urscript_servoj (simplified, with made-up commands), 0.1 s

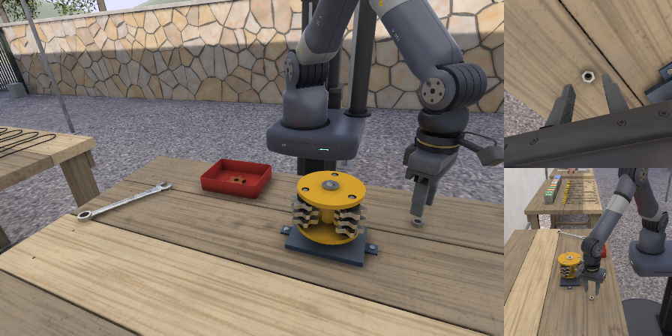R joints -43 47 86 0 47 -23, 403 326 872, 0 0 -100, 92 -40 0, 40. Torso joints 519. Base. Camera 947 231 1210, -80 -39 -46, -41 91 -7
servoj([-0.7564, 0.8175, 1.4971, 0.0041, 0.8264, -0.4065])
rq_move(162)
set_torso([0.519])
set_base([0.000, 0.000, 0.0000])

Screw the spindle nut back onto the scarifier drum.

servoj([-0.7558, 0.8532, 1.5012, 0.0037, 0.7878, -0.4069])
rq_move(185)
set_base([0.000, 0.000, 0.0003])
